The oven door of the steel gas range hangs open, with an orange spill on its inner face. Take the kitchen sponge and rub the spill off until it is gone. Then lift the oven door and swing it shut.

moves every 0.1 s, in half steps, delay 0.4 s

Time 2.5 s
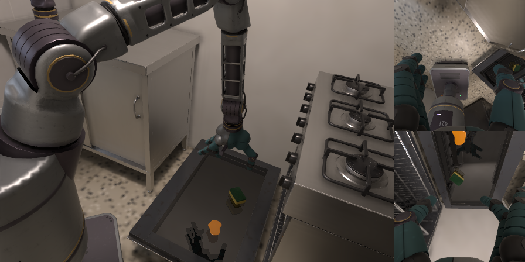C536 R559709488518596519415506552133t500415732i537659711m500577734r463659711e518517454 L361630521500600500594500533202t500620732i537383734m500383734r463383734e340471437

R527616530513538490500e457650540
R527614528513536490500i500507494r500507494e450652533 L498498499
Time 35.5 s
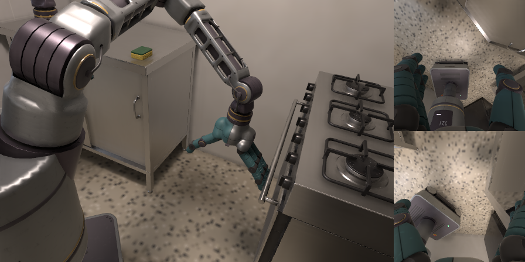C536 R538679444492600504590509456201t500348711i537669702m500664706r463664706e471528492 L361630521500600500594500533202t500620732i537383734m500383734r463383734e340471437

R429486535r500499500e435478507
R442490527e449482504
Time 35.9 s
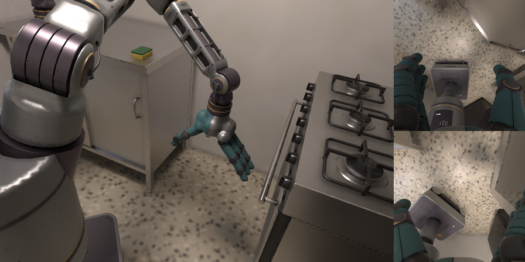C536 R523677451493600503590507456201t500348711i537668703m500664706r463665706e454522495 L361630521500600500594500533202t500620732i537383734m500383734r463383734e340471437

hold
hold
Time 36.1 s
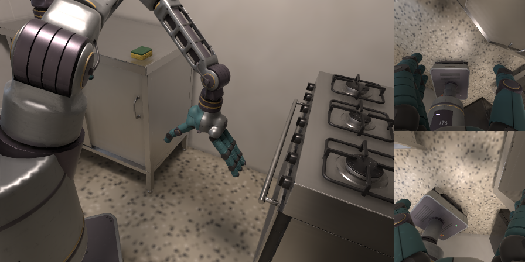C536 R514675455494600503590507456201t500348711i537667704m500664706r463663706e446519496 L361630521500600500594500533202t500620732i537383734m500383734r463383734e340471437

R500496497502500501500
R498496499
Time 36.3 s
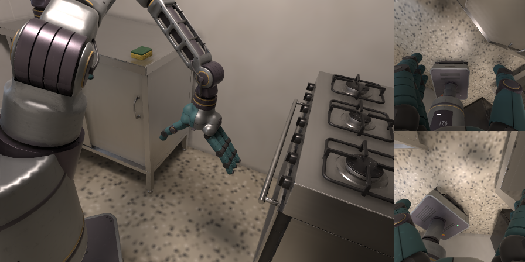C536 R509675457493600503590507456201t500348711i537667704m500663707r463663706e441517496 L361630521500600500594500533202t500620732i537383734m500383734r463383734e340471437

hold
hold
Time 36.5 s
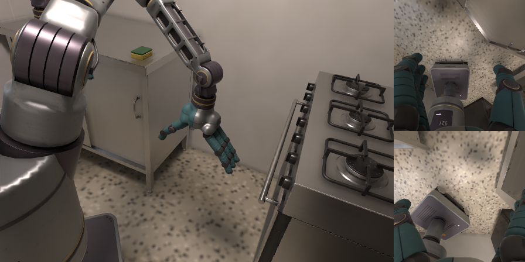C536 R509675457493600503590508456201t500348711i537667704m500663707r463663706e440516496 L361630521500600500594500533202t500620732i537383734m500383734r463383734e340471437

hold
hold
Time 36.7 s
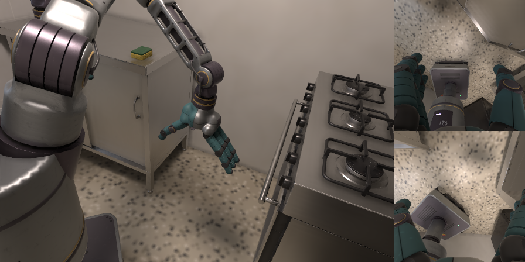C536 R509675457493600503590508456201t500348711i537667704m500663707r463663706e441516496 L361630521500600500594500533202t500620732i537383734m500383734r463383734e340471437

hold
hold
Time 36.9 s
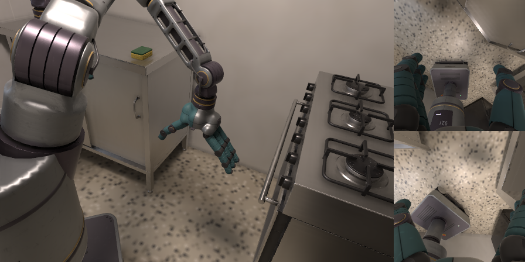C536 R509675458493600503590508456201t500348711i537667704m500663707r463663706e441516496 L361630521500600500594500533202t500620732i537383734m500383734r463383734e340471437

hold
hold
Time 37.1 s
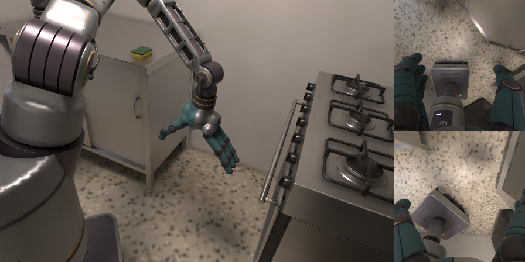C536 R509675458492600503590508456201t500348711i537667704m500663707r463663706e441516496 L361630521500600500594500533202t500620732i537383734m500383734r463383734e340471437

hold
hold
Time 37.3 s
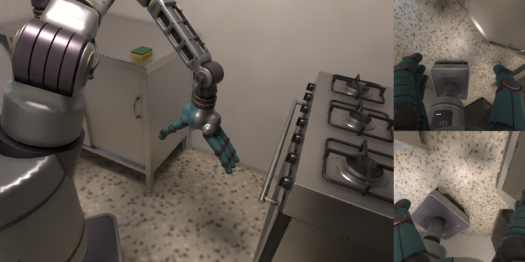C536 R509675458492600503590508456201t500348711i537667704m500663707r463663706e441516496 L361630521500600500594500533202t500620732i537383734m500383734r463383734e340471437

hold
hold
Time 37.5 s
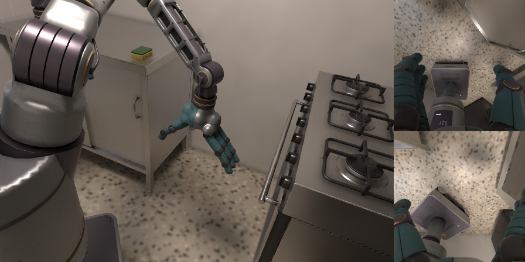C536 R509675458492600503590508456201t500348711i537667704m500663707r463663706e441516496 L361630521500600500594500533202t500620732i537383734m500383734r463383734e340471437

hold
hold
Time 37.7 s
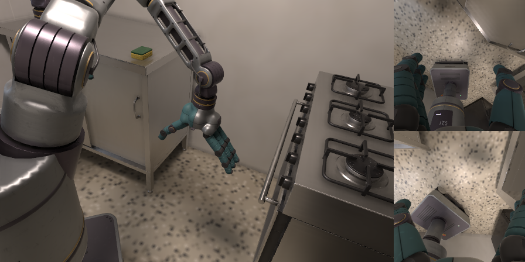C536 R509675458492600503590508456201t500348711i537667704m500663707r463663706e441516496 L361630521500600500594500533202t500620732i537383734m500383734r463383734e340471437

hold
hold
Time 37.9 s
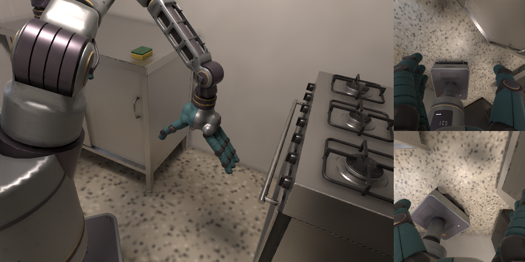C536 R509675458492600503590508456201t500348711i537667704m500663707r463663706e441516496 L361630521500600500594500533202t500620732i537383734m500383734r463383734e340471437

done
